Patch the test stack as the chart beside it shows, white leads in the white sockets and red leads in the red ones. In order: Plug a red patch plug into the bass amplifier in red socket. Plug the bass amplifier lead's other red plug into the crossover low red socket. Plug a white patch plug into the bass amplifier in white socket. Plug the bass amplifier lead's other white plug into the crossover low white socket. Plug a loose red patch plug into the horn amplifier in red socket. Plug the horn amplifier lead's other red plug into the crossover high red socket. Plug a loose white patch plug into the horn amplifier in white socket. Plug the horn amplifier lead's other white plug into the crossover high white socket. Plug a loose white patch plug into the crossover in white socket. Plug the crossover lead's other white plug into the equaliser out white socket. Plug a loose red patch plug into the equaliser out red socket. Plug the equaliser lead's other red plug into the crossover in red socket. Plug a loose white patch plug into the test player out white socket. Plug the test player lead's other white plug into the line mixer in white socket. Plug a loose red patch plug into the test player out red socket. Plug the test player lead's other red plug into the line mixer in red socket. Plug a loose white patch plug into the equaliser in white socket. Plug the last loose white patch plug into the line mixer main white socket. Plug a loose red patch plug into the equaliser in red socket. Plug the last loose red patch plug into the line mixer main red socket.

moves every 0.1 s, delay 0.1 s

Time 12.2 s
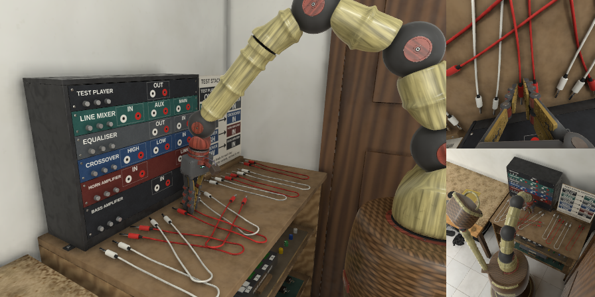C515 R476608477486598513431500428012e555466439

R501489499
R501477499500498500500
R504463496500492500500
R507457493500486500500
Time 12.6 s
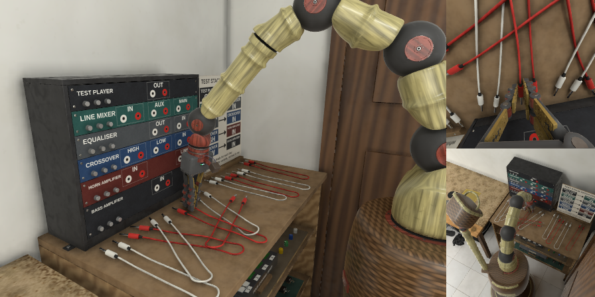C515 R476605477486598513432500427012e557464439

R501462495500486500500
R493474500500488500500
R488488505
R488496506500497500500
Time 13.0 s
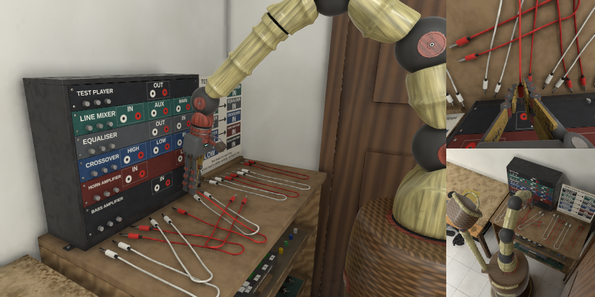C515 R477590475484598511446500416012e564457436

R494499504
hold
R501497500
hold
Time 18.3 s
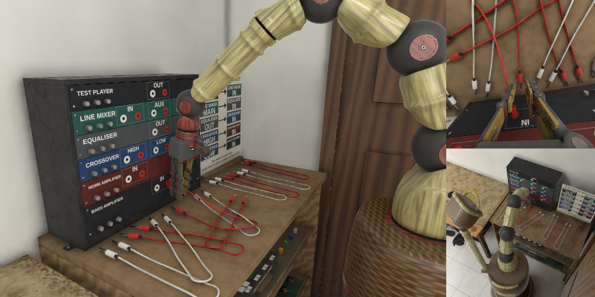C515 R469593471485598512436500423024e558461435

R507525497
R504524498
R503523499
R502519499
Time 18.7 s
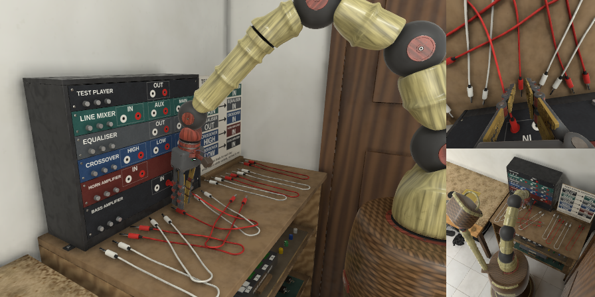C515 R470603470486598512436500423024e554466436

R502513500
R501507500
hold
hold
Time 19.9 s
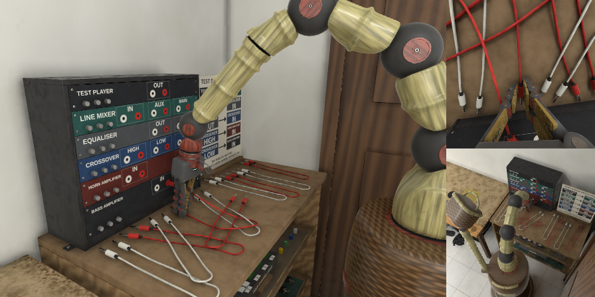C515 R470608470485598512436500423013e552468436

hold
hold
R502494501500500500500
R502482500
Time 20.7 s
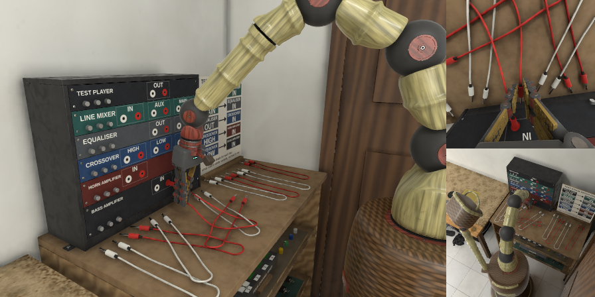C515 R471596470485598512438500422012e559461435

R511430502500494499500
R516431503500494499500
R516443507500495499500
R508460515500497500500
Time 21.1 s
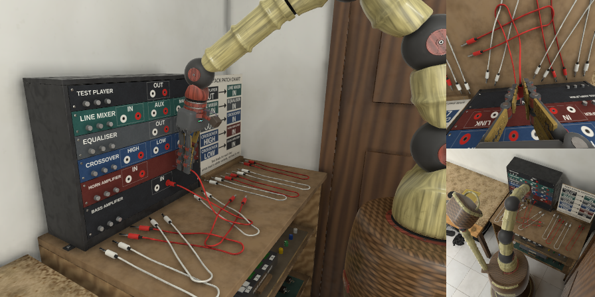C515 R475569471484598511444500417012e572449431

R498480519500498499500
R490493517
R490499510
hold
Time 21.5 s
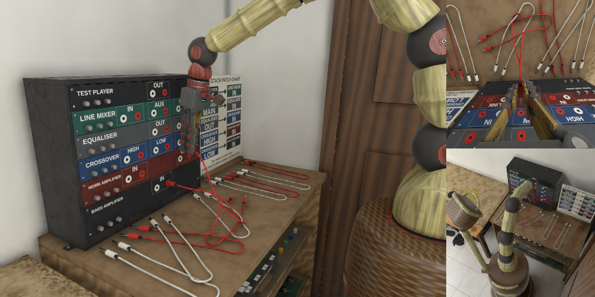C515 R475558477484598510447500415012e574447432

hold
hold
R501498500
hold
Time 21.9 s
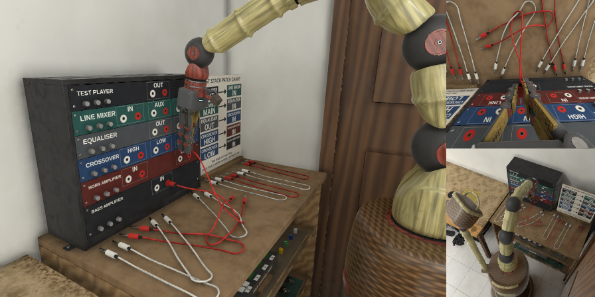C515 R474558477484598510447500415012e574448433

hold
hold
R501498500
hold
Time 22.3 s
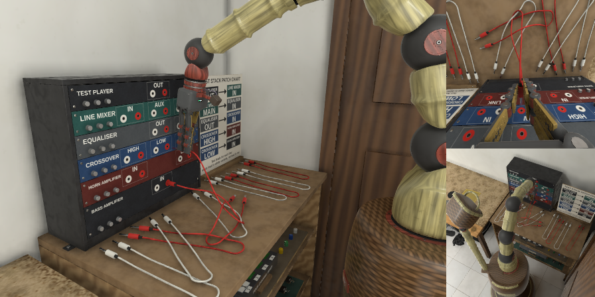C515 R474559478484598510447501415012e573448433

hold
R496498503
R491497506
R489497507
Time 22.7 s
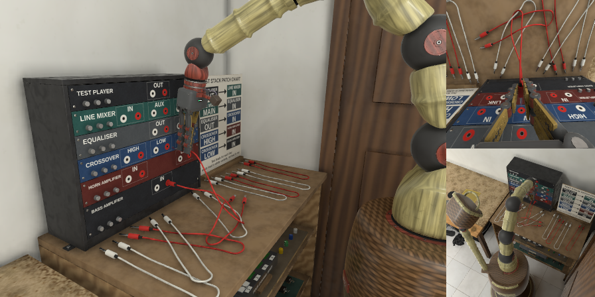C515 R473559478484598510447501415012e573448433

R491498506
R492498505
R493498505
R496499503
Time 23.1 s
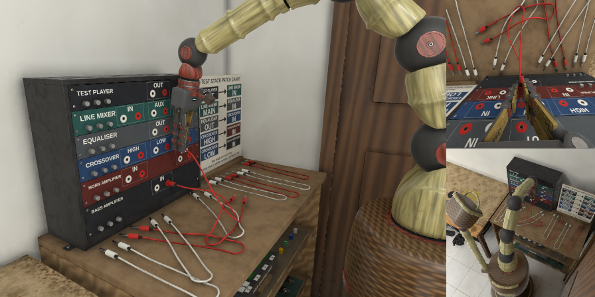C515 R469558481484598510447500415012e569451435

hold
R501498500
hold
hold
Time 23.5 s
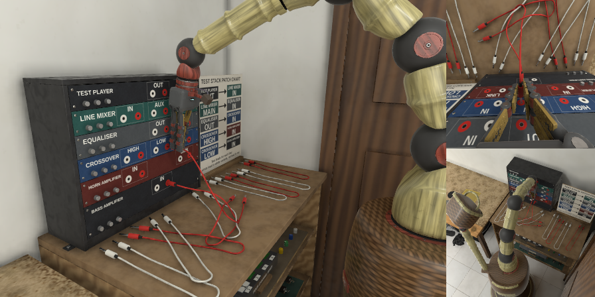C515 R467559482484598510447500415012e568451436

hold
hold
R495498503
R489497507
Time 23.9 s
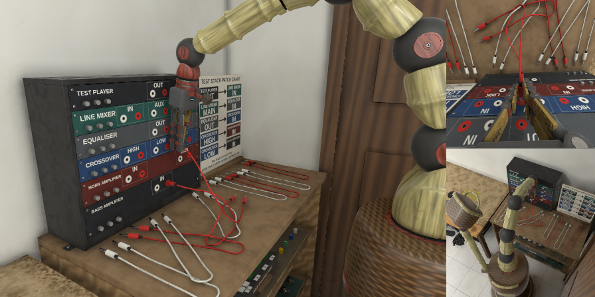C515 R467558482484598510447500415012e568452436

R486497509
R485497510
R485497510
R485496510
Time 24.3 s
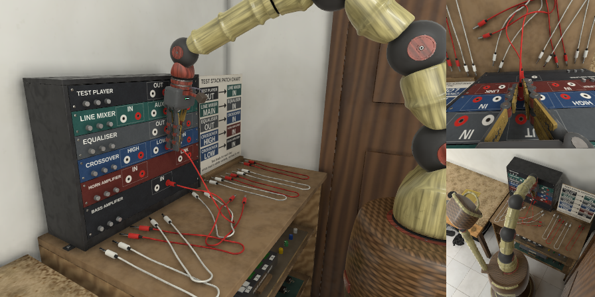C515 R463558484486599509448501415012e564454438

R489496507
hold
R494497504
R497498502
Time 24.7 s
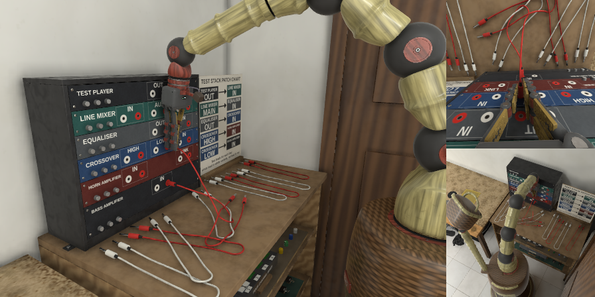C515 R462558485487599509448501415012e561457439

R498499502
hold
hold
R499498501
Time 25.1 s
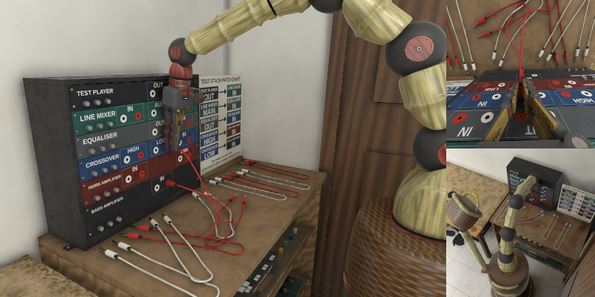C515 R462558485486599510448501415012e562455439

R501499499501501502513
hold
hold
hold
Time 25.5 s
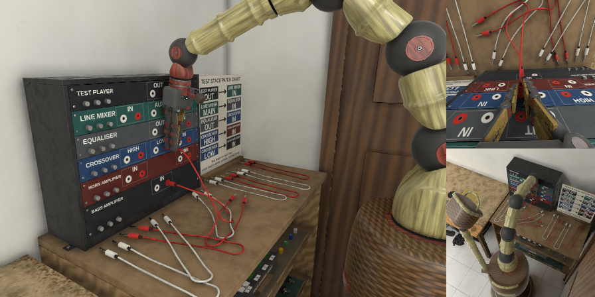C515 R462558485485598510447501415014e563455438

R503498499
hold
R503496499
R505490497
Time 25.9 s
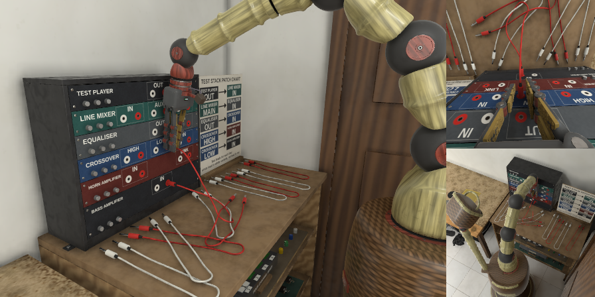C515 R463559485484598510447501415025e564454438

R509483492
R513478478500503500500
R514482463500508500500
R502500452500513500500
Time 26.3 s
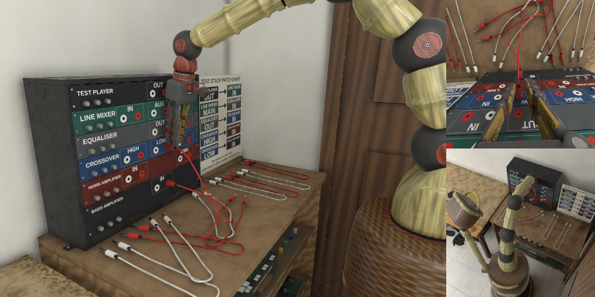C515 R466553479484598511445500417025e568451435

R489522449500515500500
R482543454499516499500
R483552463499517500500
R490557476499517501500
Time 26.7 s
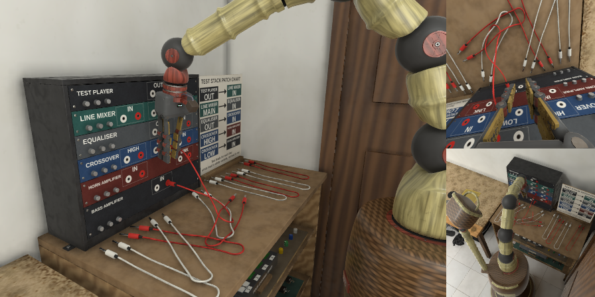C515 R462563460488598514428501430025e565451427

R495558486500516501500
R501553496499512501500
R503543503499509501500
R504529507
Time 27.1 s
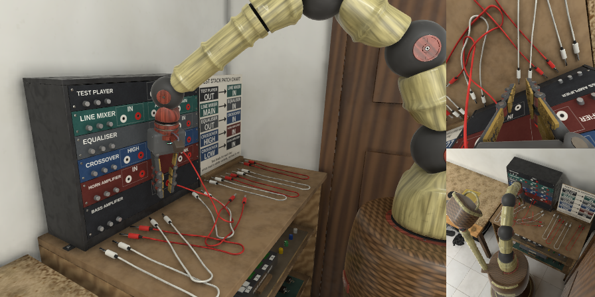C515 R460586455490598516416501446025e555461426

R504519506500502501500
R503509504
hold
hold
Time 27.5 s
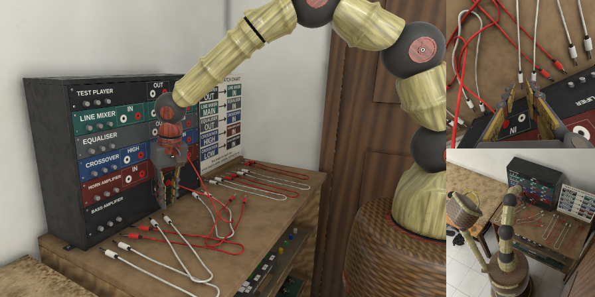C515 R461593457490598516414500448025e552464427

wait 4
R502497500
hold
hold
hold
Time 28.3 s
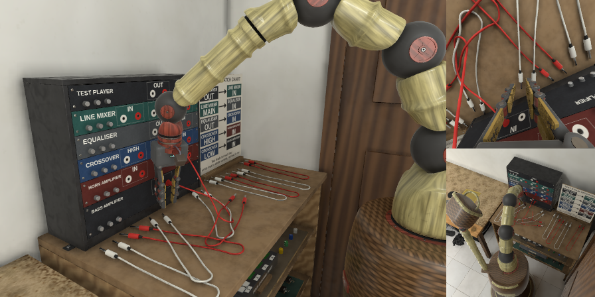C515 R461593457490598516414500448025e552464427

hold
R503508499
R504517497500499500500
R504525496
R502525497500499500500
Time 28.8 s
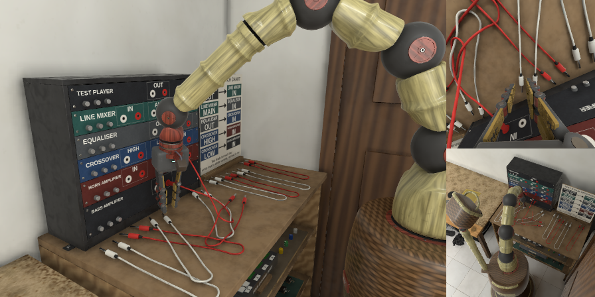C515 R462598456490598516415500448025e551465427

R503523498
R502519499
R501512500
R501508500
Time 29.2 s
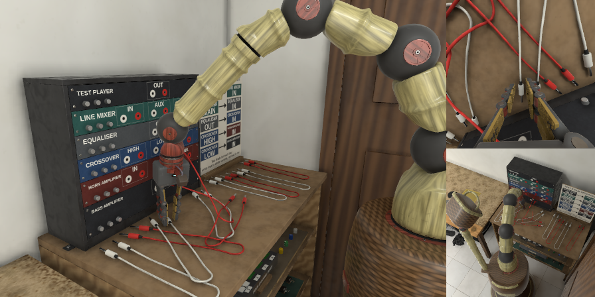C515 R462607455490598516415500447025e547470427

hold
hold
hold
R502501501500500500475
hold
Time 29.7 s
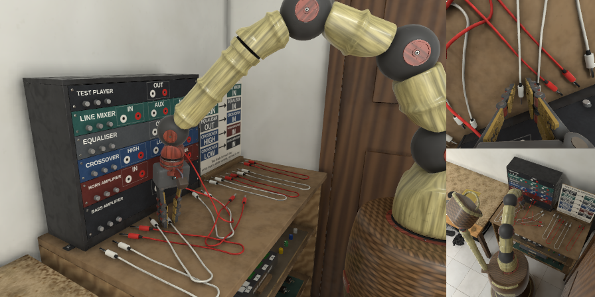C515 R462608455490598516415500447025e547471428

hold
hold
hold
hold
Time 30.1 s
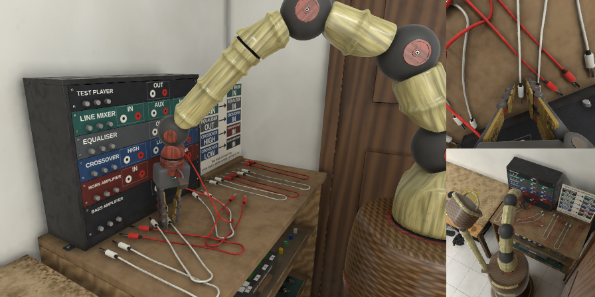C515 R462608455490598516415499447024e547471428

hold
hold
hold
hold
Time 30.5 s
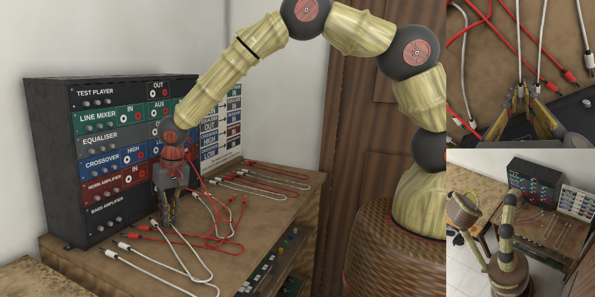C515 R462608455489598516415499447013e547471428

R503494501501499499500
R503482501501498498500
R507468503503490497500
R516459507506477493500
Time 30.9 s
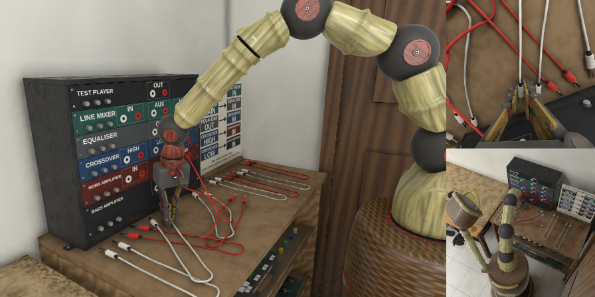C515 R462606455491598517416501446012e548470427

R521460514508470491500
R516467521508471491500
R505480522507479494500
R496492518504489496500
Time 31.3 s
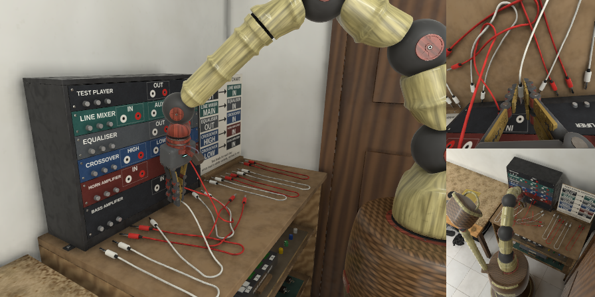C515 R468591460493597523440514421012e555461426

R492498511
hold
R500498501
hold
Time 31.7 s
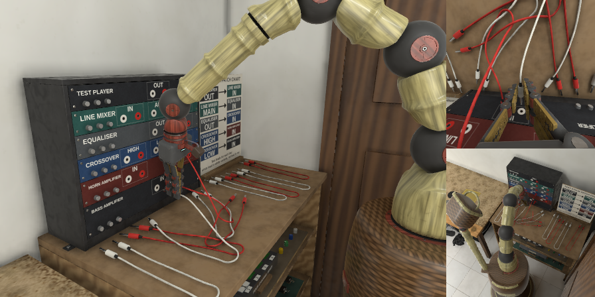C515 R466590465494597525448519417012e554462428

hold
hold
R495498504
R490498508
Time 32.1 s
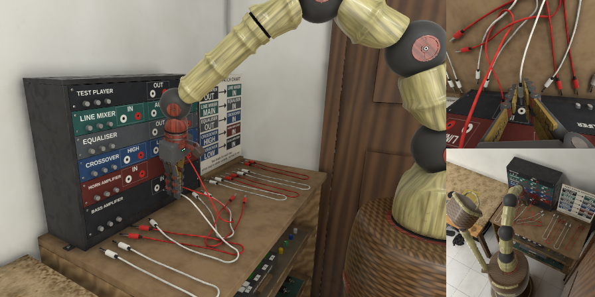C515 R466590465494596526448519417012e554462428

R488498509
R490499508500499501500
R491498507
R493497506
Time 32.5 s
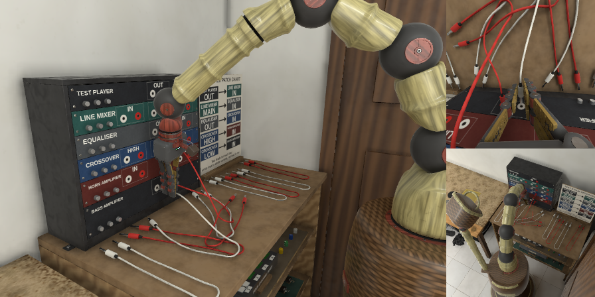C515 R462590468494597525448519416012e551464429

R496498503
R498498502
hold
hold
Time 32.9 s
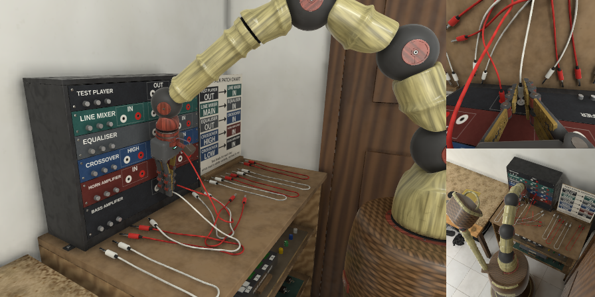C515 R459590469493596525449518416012e550466430

hold
R496498504
R490497507
R486497509
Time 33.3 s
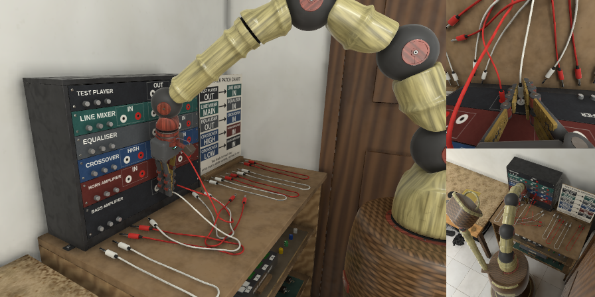C515 R459589470493596525449518416012e550466430

R485497510
R485496509
R486495509
hold
